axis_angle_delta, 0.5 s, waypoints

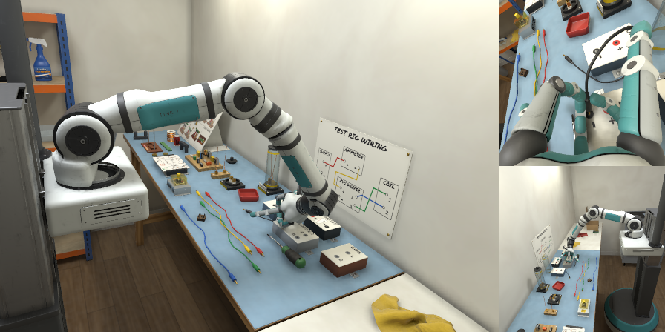R 658 69 73, -1 83 -56, 22 -55 -80, 4, tips 0 -2 131, 100 -33 140, 14 14 130, -7 5 131, -100 -33 140. Base. Camera 1 -814 665, 47 80 -36, 87 -49 7

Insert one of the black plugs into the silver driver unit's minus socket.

position: -0.7 -1.2 -0.3; rotation: -0.90 -0.32 0.30 16.7; gripper: 0.1; thumb: 0.0 1.2 -1.2; index: 0.0 0.0 0.0; middle: -0.8 -0.5 -0.6; ring: 1.0 -1.0 -1.0; little: 0.0 0.0 0.0
base: 0.0 0.0 0.0
